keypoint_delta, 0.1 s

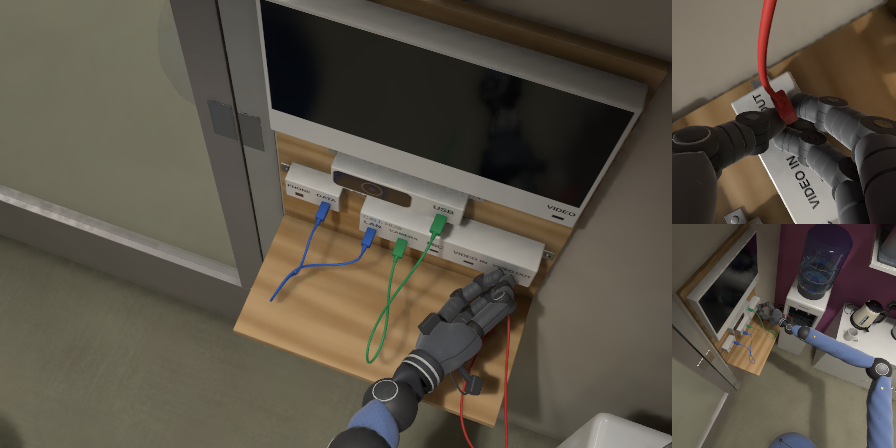R 257 1225 479, 67 15 73, -47 85 25, 0, tips 0 -10 175, 15 14 178, -15 1 174. Base. Camera 1398, 1 90 43, 100 -1 0

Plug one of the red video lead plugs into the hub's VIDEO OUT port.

R509505494482491516482491516t500518491i500479490m500493497 B500500500
